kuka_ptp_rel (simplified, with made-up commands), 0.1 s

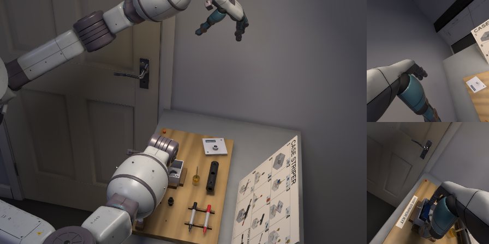R joints 138 45 -101 107 106 -43 -12, 730 -24 75, 3 9 -100, 36 93 9, 45, tips 22 14 153, 21 103 154, 9 55 93. L joints 150 11 -67 37 53 -105 9, 940 195 477, -16 34 -93, -99 -4 16, 119, tips 21 14 152, 30 -130 154, 6 -130 154. Torso joints 290. Base. Camera 548 -1090 1157, 17 76 -63, 98 -17 6

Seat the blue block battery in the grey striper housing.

R: PTP_REL {A1 0.05, A2 0.10, A3 0.06, A4 0.09, A5 0.03, A6 -0.09, A7 0.02}
R: GRIP(42.5)
R: SET_index({index_x 0.2, index_y -1.0, index_z 0.1})
